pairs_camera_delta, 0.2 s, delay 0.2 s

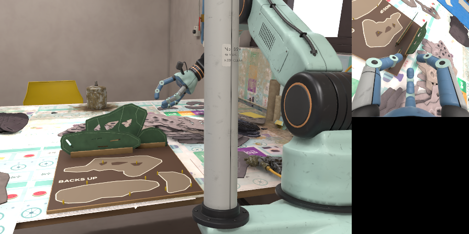R -48 -57 1088, -75 64 -15, -37 -22 90, 34, tips 0 -28 146, 21 12 146, -21 12 146. Base. Camera 394, 2 -97 -26

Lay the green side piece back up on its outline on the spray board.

position x=-42 y=+14 z=+8 rotation rx=-3.3 ry=+4.8 rz=+4.0 grip=-14 thumb thumb_x=+0 thumb_y=+4 thumb_z=+0 index index_x=+0 index_y=+0 index_z=+0 middle middle_x=-1 middle_y=+0 middle_z=+0
